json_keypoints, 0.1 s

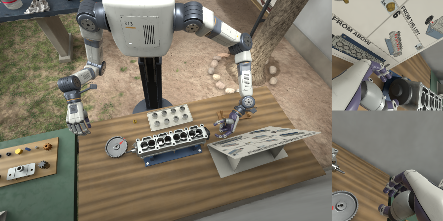R 481 -259 203, 32 15 -93, 92 17 35, 26, tips 16 26 125, 21 67 126, 4 67 125, -12 68 122, -27 70 110. L 439 393 105, 24 -97 -8, -72 -23 65, 48, tips 15 -15 124, 24 -78 126, 6 -79 125, -10 -40 65, -21 -39 59. Base. Camera 795 109 950, -49 1 -87, 0 100 1
{"right": {"points": [442.0, -277.5, 315.1, 459.5, -263.0, 195.1, 501.7, -255.4, 210.9], "thumb": [15.5, 26.3, 124.8], "index": [20.8, 67.3, 125.5], "middle": [3.9, 66.9, 125.1], "ring": [-12.4, 67.9, 121.9], "little": [-27.5, 70.1, 109.6]}, "left": {"points": [410.1, 509.0, 115.1, 414.0, 385.0, 127.8, 463.2, 400.8, 83.2], "thumb": [15.1, -15.2, 124.2], "index": [23.9, -78.2, 125.5], "middle": [6.1, -78.5, 125.2], "ring": [-10.3, -40.4, 65.4], "little": [-21.3, -39.2, 59.2]}, "base": [0.0, 0.0, 0.000]}

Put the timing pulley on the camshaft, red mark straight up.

{"right": {"points": [468.2, -231.9, 273.4, 470.2, -226.1, 151.4, 513.0, -213.8, 161.2], "thumb": [15.4, 26.4, 124.8], "index": [20.9, 67.2, 125.5], "ring": [-12.4, 68.2, 121.8], "little": [-27.5, 70.2, 109.6]}, "left": {"points": [399.3, 509.1, 154.3, 399.0, 385.1, 141.1, 453.2, 407.4, 106.1], "thumb": [15.2, -14.6, 124.8], "index": [23.2, -78.2, 125.6], "middle": [5.7, -78.6, 125.4], "ring": [-10.3, -40.1, 65.5], "little": [-21.5, -39.2, 58.6]}}
